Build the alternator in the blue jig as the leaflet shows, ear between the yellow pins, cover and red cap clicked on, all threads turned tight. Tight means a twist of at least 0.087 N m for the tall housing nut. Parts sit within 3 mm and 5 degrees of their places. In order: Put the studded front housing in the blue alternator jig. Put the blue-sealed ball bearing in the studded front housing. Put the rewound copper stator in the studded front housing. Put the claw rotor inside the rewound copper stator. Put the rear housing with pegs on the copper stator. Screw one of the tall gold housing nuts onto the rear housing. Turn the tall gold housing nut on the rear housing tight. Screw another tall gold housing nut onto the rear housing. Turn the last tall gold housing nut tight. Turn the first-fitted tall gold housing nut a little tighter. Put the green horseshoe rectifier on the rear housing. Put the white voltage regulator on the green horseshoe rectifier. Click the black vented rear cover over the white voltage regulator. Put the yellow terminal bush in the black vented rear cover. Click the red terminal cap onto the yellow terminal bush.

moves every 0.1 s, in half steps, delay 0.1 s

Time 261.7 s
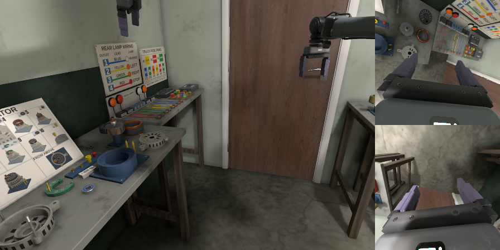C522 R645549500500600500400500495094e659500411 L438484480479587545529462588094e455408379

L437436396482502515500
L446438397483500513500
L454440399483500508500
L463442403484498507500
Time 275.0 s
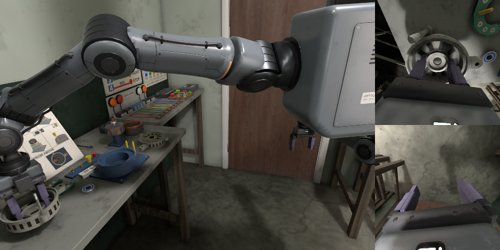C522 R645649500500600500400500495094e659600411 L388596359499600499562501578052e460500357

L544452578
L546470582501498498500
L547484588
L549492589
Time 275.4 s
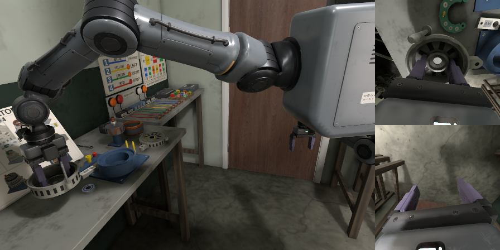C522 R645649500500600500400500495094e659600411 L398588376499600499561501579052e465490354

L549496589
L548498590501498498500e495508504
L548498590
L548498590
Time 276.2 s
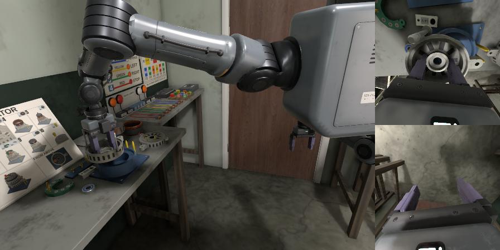C522 R645649500500600500400500495094e659600411 L420587415500600499560501580052e462492359

L519506538e495498520
L508512517
L501510505
L500508500
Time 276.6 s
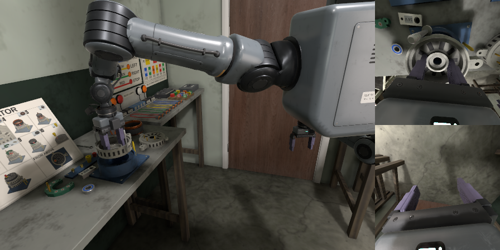C522 R645649500500600500400500495094e659600411 L424589422500600499560501580052e460493364

L498504499
L498502499
hold
hold
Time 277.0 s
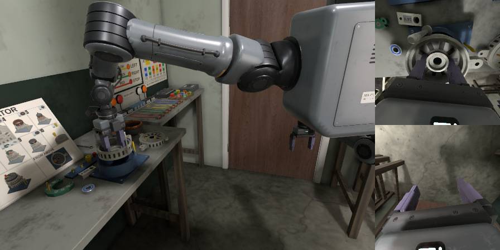C522 R645649500500600500400500495094e659600411 L424591422500600499560501580052e460494364

L499496502
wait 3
L499500502502498501500
L499504502
L497508501
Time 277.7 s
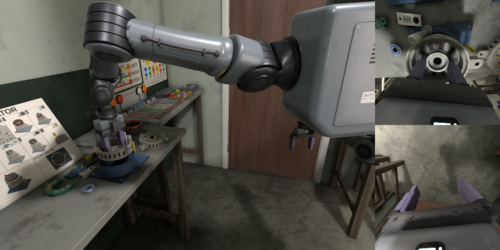C522 R645649500500600500400500495094e659600411 L424592422500600500559500581052e460494364

L497512501
L499518502
L500520500
L500518500
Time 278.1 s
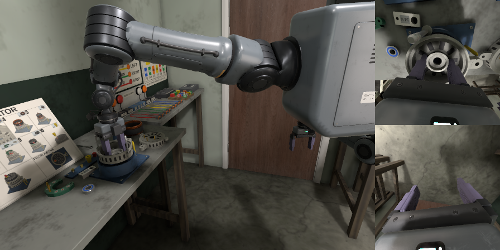C522 R645649500500600500400500495094e659600411 L423595422500600500559500581052e459495365

L498512499
L498506499
hold
hold
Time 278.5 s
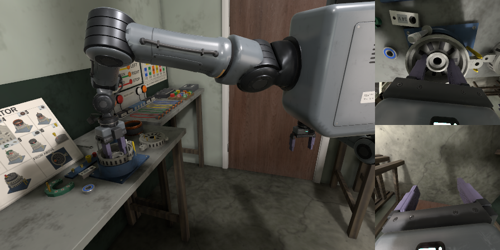C522 R645649500500600500400500495094e659600411 L423598422500600500559500581052e459496366

hold
hold
L500502500500500500512
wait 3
L500500500
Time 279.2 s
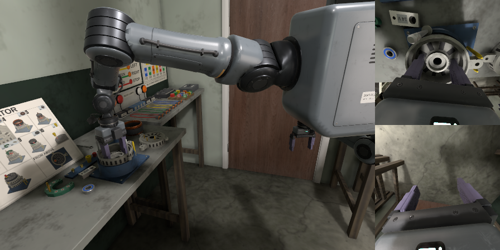C522 R645649500500600500400500495094e659600411 L423598422500600500559500581064e459496366

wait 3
L500486500
L500470500
L500444500
L500422500
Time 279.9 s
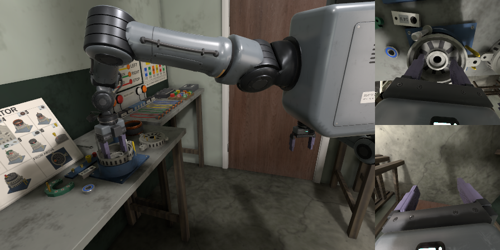C522 R645649500500600500400500495094e659600411 L423595422500600500559500581064e459495365

L500412500e518454494
L500416500e524436507
L499436502e521448508
L501462503e514468504
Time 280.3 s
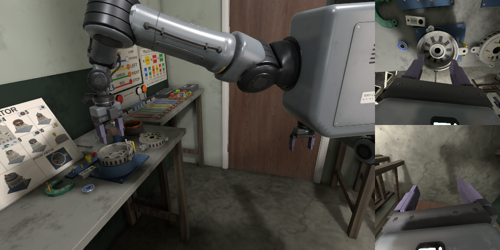C522 R645649500500600500400500495094e659600411 L423577422499600500559501581064e463485364

L502482501e507482504
hold
hold
hold
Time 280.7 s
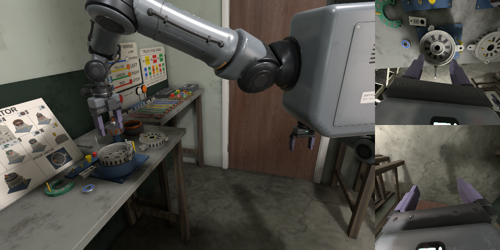C522 R645649500500600500400500495094e659600411 L423572422499600500559500581064e465480364

B504498499
B515492499
B528485500
B534482501
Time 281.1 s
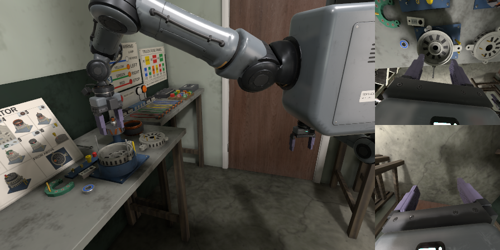C522 R646649503500600500400500495094e660600413 L425572426499600500559501581064e466480367

B531483501
B520489500
hold
hold
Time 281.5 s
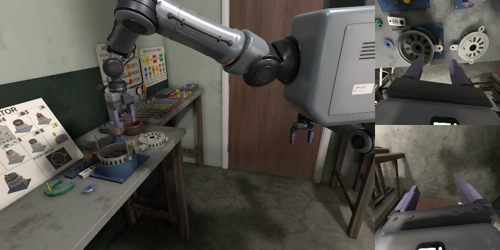C522 R653648517500600500400500495094e667600427 L432572440500600500559500581064e473480380

hold
hold
hold
hold
